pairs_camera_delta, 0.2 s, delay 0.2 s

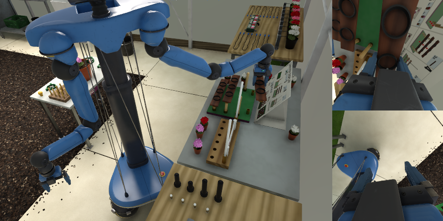R -562 391 1183, 8 75 66, -93 29 -22, 94. L 578 -168 1402, 8 74 67, 97 9 -22, 55. Base. Camera 1097, -8 -75 -66

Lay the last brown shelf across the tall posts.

R: position x=+0 y=+0 z=+0 | L: position x=-38 y=-32 z=+79 rotation rx=+0.7 ry=+5.5 rz=+4.9 grip=-10 | base forward=+0 left=+0 turn_left=+0.0
